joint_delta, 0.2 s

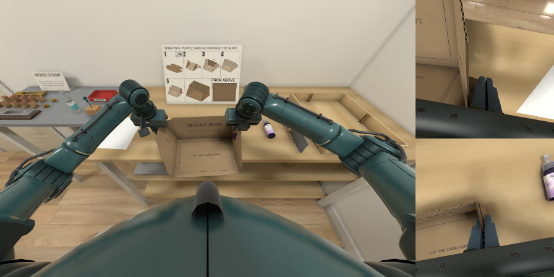R joints 61 32 -64 107 47 -94 60, 510 -114 877, 41 2 -91, 6 -100 0, 3. L joints 47 35 -42 101 49 -103 38, 508 203 851, 21 -2 -98, 7 100 0, 1. Torso joints 341. Base. Head 0 49. Camera 108 0 1266, 66 0 -75, 0 -100 0

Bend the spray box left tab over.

R499501499500498502500497 L514483476495472475681499 T501 B500500500 E500499
